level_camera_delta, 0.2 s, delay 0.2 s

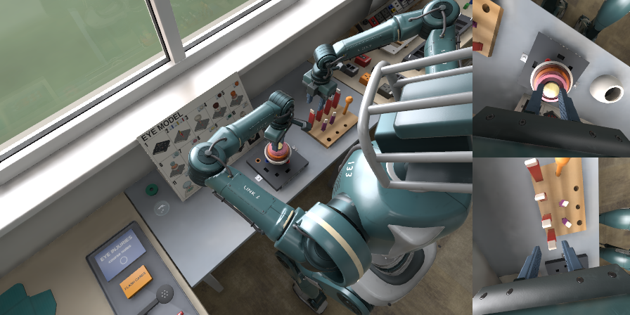R 222 819 717, 0 100 -1, 65 -1 -76, 41. L 73 834 555, 0 100 0, -56 0 -83, 29. Base. Camera 970, -8 85 52, 100 9 0

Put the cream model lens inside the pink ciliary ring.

L500501500500500500512 B500500500
